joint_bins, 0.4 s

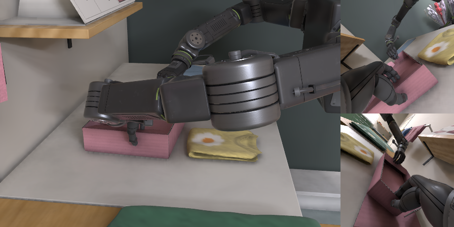R joints 94 66 -113 113 123 -23 -47, 481 -158 43, 13 28 -95, 40 86 30, 0, tips 12 32 105, 17 43 106, 4 43 105, -11 44 102, -23 40 92. L joints 89 47 -105 84 -27 53 93, 519 113 53, -3 -36 -93, 6 93 -36, 37, tips 13 -15 105, 18 -65 105, 3 -65 105, -11 -64 102, -23 -66 92. Torso joints 616. Base. Camera 326 925 429, 13 -92 -37, -99 -14 -1

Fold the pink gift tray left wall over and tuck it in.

127 128 128 128 128 128 127 0 128 128 128 128 128 128 128 128 128 128 128 128 128 128 128 154 113 99 136 102 117 159 119 128 128 128 128 129 128 128 128 129 128 128 128 128 128 128 129 128 128 128
